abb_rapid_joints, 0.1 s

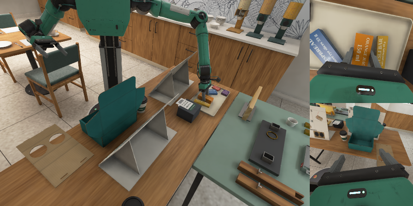R joints -20 40 20 143 -101 62 -43, 406 -247 1111, 56 69 -46, 83 -50 26, 110. L joints 25 82 -68 84 -116 36 62, 431 698 805, 23 21 -95, 69 -72 1, 48. Torso joints 762. Base. Camera 1345 119 1529, -76 17 -63, 15 99 8
T_ROB_R: MoveAbsJ [-20.4,40.1,19.8,142.9,-101.0,62.2,-42.9], vmax, fine, tool0;
T_ROB_R: g_MoveTo 110.0;
T_ROB_L: MoveAbsJ [25.4,81.5,-67.9,83.6,-116.5,36.2,62.3], vmax, fine, tool0;
T_ROB_L: g_MoveTo 47.7;
Set_torso [762.4];
Set_base [0.0,0.0,0.0];

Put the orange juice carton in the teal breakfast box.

T_ROB_R: MoveAbsJ [-20.6,40.1,19.9,142.9,-100.9,62.2,-43.1], vmax, fine, tool0;
T_ROB_L: MoveAbsJ [25.6,83.3,-67.5,85.8,-116.2,37.1,62.7], vmax, fine, tool0;
T_ROB_L: g_MoveTo 43.0;
Set_base [-0.1,0.2,0.0];
